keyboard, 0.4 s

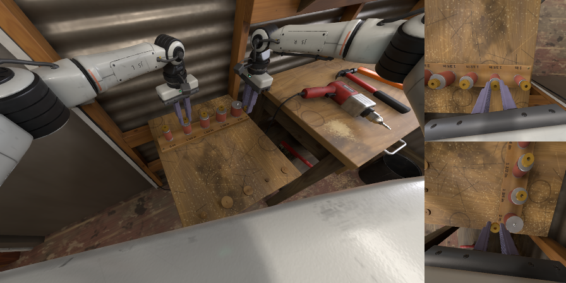R 151 421 476, 0 100 0, -43 0 90, 25. L -112 425 408, 0 100 0, -80 0 -60, 24. Base. Head -12 55. Camera 1276, 0 82 58, 100 0 0

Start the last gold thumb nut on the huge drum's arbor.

R> a25 r9 w37 q14 x10 L> x10
